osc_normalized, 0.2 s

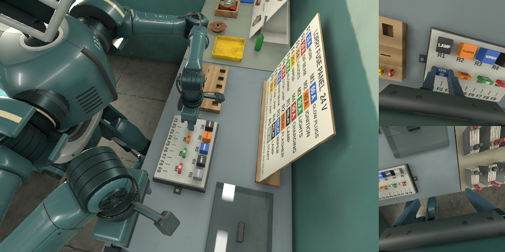R 342 -318 251, 1 0 -100, 0 -100 0, 110. L 374 63 57, 0 0 -100, -2 -100 0, 28. Base. Camera 473 -401 726, -13 55 -82, 98 21 -2

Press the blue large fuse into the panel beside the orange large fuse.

[0.000, 0.000, 0.000, 0.000, 0.000, 0.000, -1.00, 0.000, 0.002, -0.004, 0.000, 0.000, 0.000, 1.00, 0.000, 0.000, 0.000]
